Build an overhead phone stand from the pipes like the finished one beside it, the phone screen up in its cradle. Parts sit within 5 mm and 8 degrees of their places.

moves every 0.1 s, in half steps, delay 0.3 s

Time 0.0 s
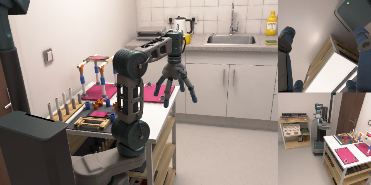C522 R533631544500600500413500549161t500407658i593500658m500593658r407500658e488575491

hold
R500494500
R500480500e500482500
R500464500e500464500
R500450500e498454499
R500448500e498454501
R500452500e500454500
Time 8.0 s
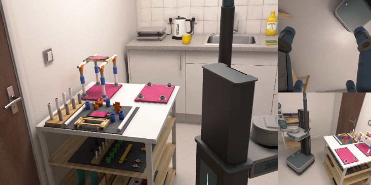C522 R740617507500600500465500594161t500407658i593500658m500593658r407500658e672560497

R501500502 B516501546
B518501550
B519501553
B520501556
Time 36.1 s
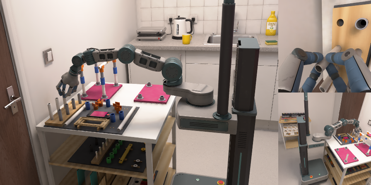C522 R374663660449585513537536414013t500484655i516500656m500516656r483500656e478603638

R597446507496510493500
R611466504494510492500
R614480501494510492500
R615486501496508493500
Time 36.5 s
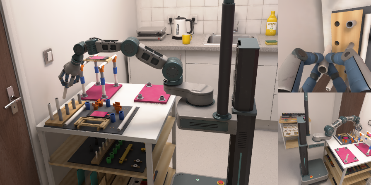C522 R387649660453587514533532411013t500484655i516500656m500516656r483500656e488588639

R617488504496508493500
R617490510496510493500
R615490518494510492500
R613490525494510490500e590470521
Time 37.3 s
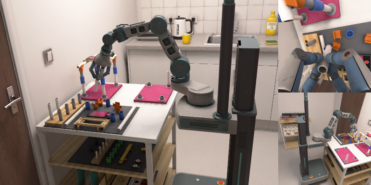C522 R435643666463592515522524406013t500484655i516500656m500516656r483500656e528566646

R588488577496510491500
R581488579496510491500
R577488584496510493500
R577488586498510493500
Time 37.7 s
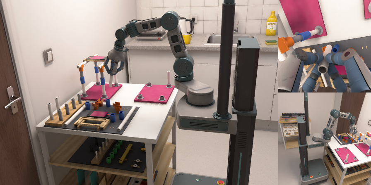C522 R454640680468594514517521404013t500484655i516500656m500516656r483500656e542563650

R577488586498508493500
R575488586498508493500
R574488588498510493500
R575488586498510493500
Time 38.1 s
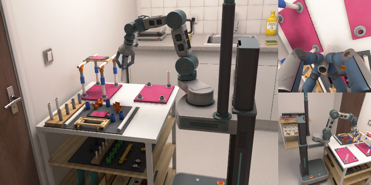C522 R471638698474596514512518402013t500484655i516500656m500516656r483500656e550562655

R575488586497510495500
R575490586499510496500
R575498586500510494500
R573510583500510494500
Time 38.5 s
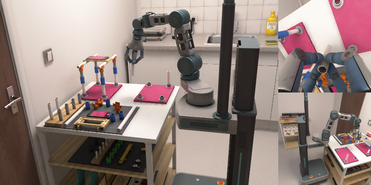C522 R487635717479597514505515401013t500484655i516500656m500516656r483500656e554563661

R568530580500510494500
R562552572499510496500e511520546
R543574550499510498500
R524586527501508498500
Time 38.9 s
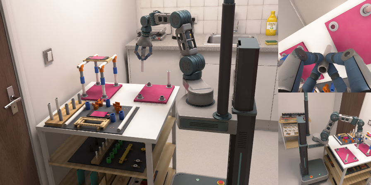C522 R502638735484598514499514401013t500484655i516500656m500516656r483500656e556565669

R508574508501506498500
R502550501
R500524500
hold
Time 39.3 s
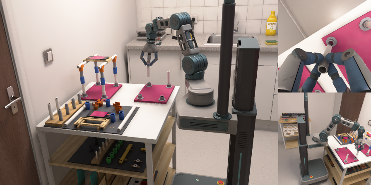C522 R509654743487598514493513401013t500484655i516500656m500516656r483500656e556569676

hold
hold
hold
hold
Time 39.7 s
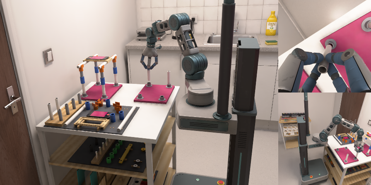C522 R509657743487598514493513401013t500484655i516500656m500516656r483500656e555570677

R499510498498500499500
R497522497497500497500t500515492i473501483r526501484
R496524499
R498522501499500498500
R500524500
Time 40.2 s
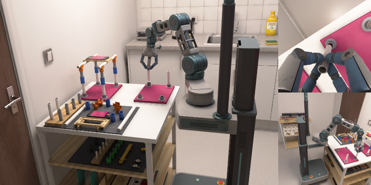C522 R509658742487598513493512401013t500484655i516500656m500516656r483500656e554570678

R500528500
R500528500
R502524499
R500514500
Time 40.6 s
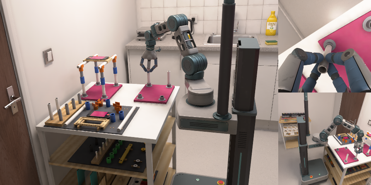C522 R508664742489599512493511401013t500484656i516500656m500516656r483500656e553572680

R500506500
hold
hold
R500500500t500508497i486500493m500486493r514500493
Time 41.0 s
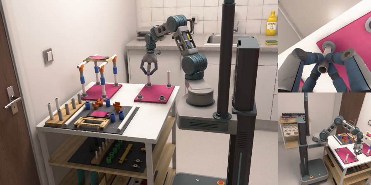C522 R508668742489599512493512401013t500484656i516500656m500516656r483500656e552573681

Rt500501500i501500500m500501500r499500500
R500498500t500498500i502500500m500502500r498500500
Rt500496500i504500500m500504500r496500500
R500498500t500489500i512500500m500511500r490500500
R500492500t500486500i513500500m500512500r487500500
R500476500t500490501m500510501r490500501
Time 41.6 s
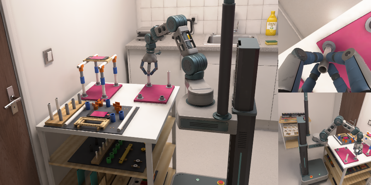C522 R508668742489599512493512401019t500481656i519500657m500519657r481500656e552572680

R497462495t500499501i502500501m500502501r498500501
R490454477501498502500
R478454451501494504500
R466468425501492504500i499500500
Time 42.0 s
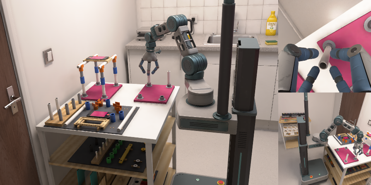C522 R508663742489599512493512401042t500469657i530500657m500530657r470500657e553571679

R456488406501490504500
R453500397500488506500
R455500395500488506500
R454498397500488506500
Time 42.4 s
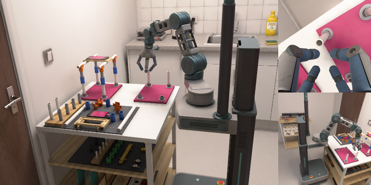C522 R501657727485598513498513401038t500472657i529500658m500529658r472500657e555566669

R450500398500488506500
R445500401500490508500e506492470
R442498404500490508500
R436498411500488506500
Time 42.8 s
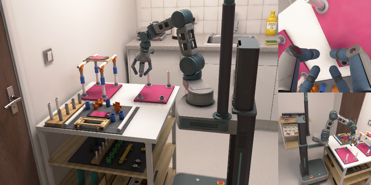C522 R491657705479597513506514401038t500472657i529500658m500529658r472500657e557562658

R425500416500488506500
R416500424502488509500
R412500432502488509500
R407498438502488507500
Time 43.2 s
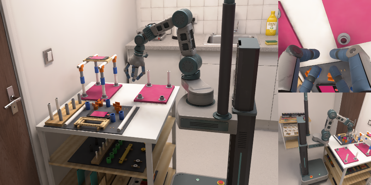C522 R478656686473596511513515402038t500472657i529500658m500529658r472500657e554561653

R401498445502488507500
R398500455504488507500
R397500461504490509500
R395500460504490509500
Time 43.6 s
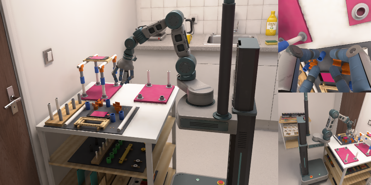C522 R458656672467594510521518404038t500472657i529500658m500529658r472500657e542563650

R395498460504490509500
R396498463504490507500
R396498463504490507500
R394498462504490509500
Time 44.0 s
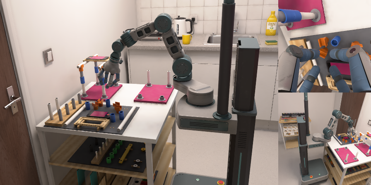C522 R435656663461592510527522406038t500472657i529500658m500528658r472500657e526566647

R395500460504490509500
R397500461506490510500
R394498462506490508500
R394498462506490508500
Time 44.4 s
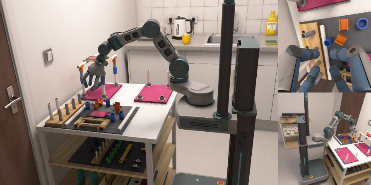C522 R413656654456589509533525409038t500472657i529500658m500528658r472500657e509573642

R396500463506490510500
R400498464506490510500
R409498468504492507500
R430500476502494507500
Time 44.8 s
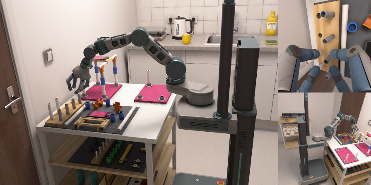C522 R390656646451587509538531413038t500472657i529500658m500528658r472500657e493583635

R452500485503496505500
R478496496
R492498498
hold
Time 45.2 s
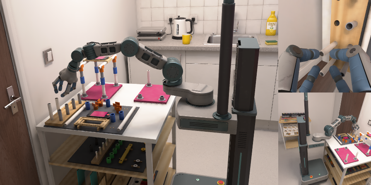C522 R375655640447585508541534415038t500472657i529500658m500528658r472500657e481594630

R501500502499500502500
hold
hold
R489514501
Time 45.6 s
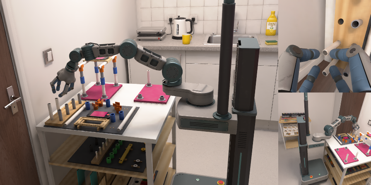C522 R374655639446584509541535416038t500472657i529500658m500528658r472500657e481594629

R479532503
R474552504
R478560505t500505500i494500500m500493500r506500500
R487554503t500511500i488500500m500488500r512500500
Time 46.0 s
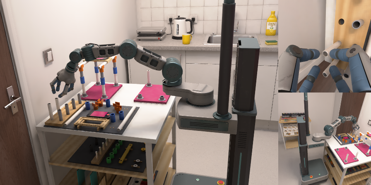C522 R372658640446584508541535416038t500472657i529500658m500528658r472500657e479597629

R496542501t500502500i496500499m500496499r503500499
R500522500t500509496i485500493m500485493r514500494
Rt500502499i496500498m500495498r504500498
Rt500511496i484500493m500484493r516500493
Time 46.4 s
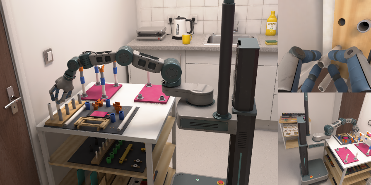C522 R369670640447584508541535416022t500479657i521500658m500520658r479500657e475604629

R500500500t500517491i474500485m500475486r526500485
Rt500521488i469500480m500470480r531500480
Rm500471481
R498496499i470500481r530500481
R498482499t500519489
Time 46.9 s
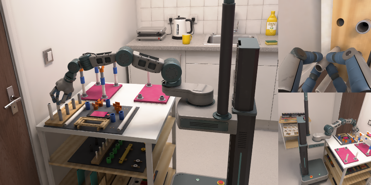C522 R369671641447584508541535416015t500482656i517500656m500516656r482500656e475605629

R499462502
R501440502500502500500
R509426504499504498500e509480498
R541430509497506495500e534450513
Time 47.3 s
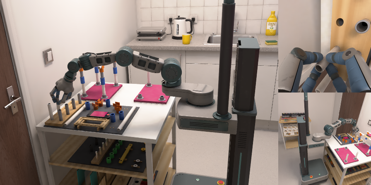C522 R369669640447584508541534416015t500482656i517500655m500516655r483500656e475603629

R575436515495506495500
R595444523496508493500
R600452522496508491500
R601458518496508491500
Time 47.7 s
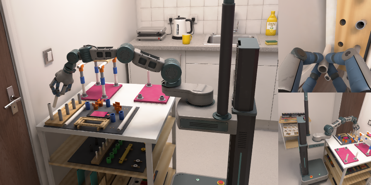C522 R375655641449586509539532414013t500483655i516500655m500515655r484500655e482593631

R604460523494508492500
R606464523494508490500
R604470523496508491500
R606478521496508491500
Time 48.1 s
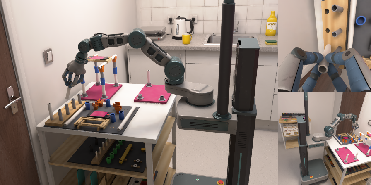C522 R396644646453588509535528411013t500483655i516500655m500515655r484500655e500577636

R610482522496508491500
R609490524496508491500
R608496522496508491500
R608504522494508490500
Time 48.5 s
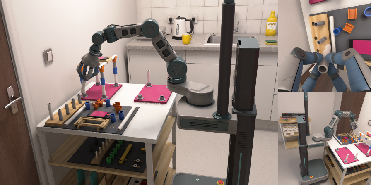C522 R418638652458590510531524408013t500483655i516500655m500515655r484500655e519567640

R609510524495508488500
R609516524497508489500
R608520522498508491500
R606524521496508491500
